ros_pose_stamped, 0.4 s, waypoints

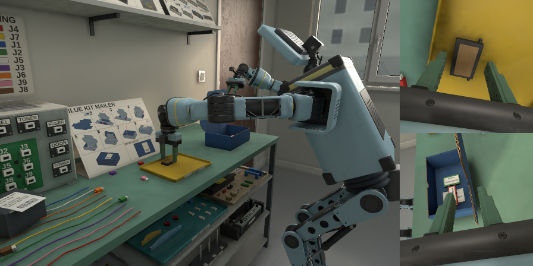R 619 -144 259, -2 76 -64, 100 2 -1, 33. L 594 444 28, 0 1 -100, -100 -5 0, 56. Base. Camera -158 1274 441, 56 -79 -26, -82 -58 0
right_pose: {position: {x: 0.6188, y: -0.1437, z: 0.2592}, orientation: {x: -0.635, y: -0.647, z: -0.294, w: 0.303}}
right_gripper: {position: 0.0327}
left_pose: {position: {x: 0.5943, y: 0.4445, z: 0.0279}, orientation: {x: -0.724, y: 0.690, z: 0.001, w: 0.004}}
left_gripper: {position: 0.0561}
base: {forward: 0.0000, left: 0.0000, turn_left: 0.000}

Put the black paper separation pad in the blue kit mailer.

right_pose: {position: {x: 0.6186, y: -0.1438, z: 0.2596}, orientation: {x: -0.635, y: -0.647, z: -0.294, w: 0.303}}
left_pose: {position: {x: 0.5942, y: 0.4446, z: 0.0190}, orientation: {x: -0.724, y: 0.689, z: 0.001, w: 0.004}}
base: {forward: -0.0001, left: 0.0000, turn_left: 0.000}
